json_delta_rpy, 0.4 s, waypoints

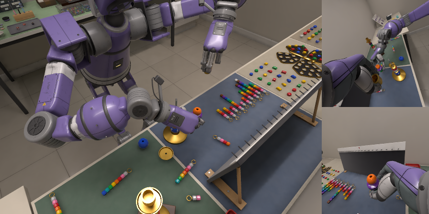R 537 23 155, -13 70 -70, 98 18 0, 12, tips 15 27 124, 15 64 125, 7 44 63, -10 42 56. L 471 129 286, 0 0 -100, -51 86 0, 22, tips 15 -28 124, 23 -65 125, 7 -65 125, -11 -43 56. Base. Camera 797 -315 666, -54 40 -74, 62 78 -3

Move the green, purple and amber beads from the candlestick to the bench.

{"right": {"position": {"x": 30.2, "y": 11.8, "z": -89.1}, "rotation": {"roll": 0.1, "pitch": 0.0, "yaw": -0.2}, "grip": 0.00, "thumb": {"thumb_x": 1.1, "thumb_y": 11.2, "thumb_z": -2.8}, "index": {"index_x": 1.9, "index_y": -11.7, "index_z": -3.5}, "middle": {"middle_x": -0.1, "middle_y": 0.0, "middle_z": -0.1}, "ring": {"ring_x": 0.0, "ring_y": -0.4, "ring_z": 0.7}}, "left": {"position": {"x": 0.1, "y": -0.1, "z": 0.1}, "grip": 0.08, "thumb": {"thumb_x": 1.5, "thumb_y": -10.2, "thumb_z": -2.8}, "index": {"index_x": -0.5, "index_y": 4.1, "index_z": -1.1}, "middle": {"middle_x": -0.3, "middle_y": 5.4, "middle_z": -1.7}, "ring": {"ring_x": 0.0, "ring_y": -0.1, "ring_z": 0.0}}, "base": {"forward": -0.6, "left": -0.2, "turn_left": 0.0}}
